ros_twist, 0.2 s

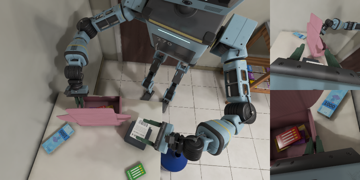R 636 -299 66, 47 30 -83, 53 -85 0, 9. L 611 87 247, 11 -95 -30, -99 -12 1, 69. Base. Camera 760 120 921, -39 -21 -90, -51 86 2

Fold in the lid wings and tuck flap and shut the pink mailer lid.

right_twist: {linear: {x: -0.053, y: 0.030, z: 0.002}, angular: {x: 0.00, y: 0.00, z: -0.33}}
right_gripper: {position: 0.006}
left_twist: {linear: {x: 0.000, y: 0.000, z: 0.000}, angular: {x: 0.00, y: 0.00, z: 0.00}}
left_gripper: {position: 0.069}
cmd_vel: {linear: {x: 0.000, y: 0.000}, angular: {z: 0.00}}
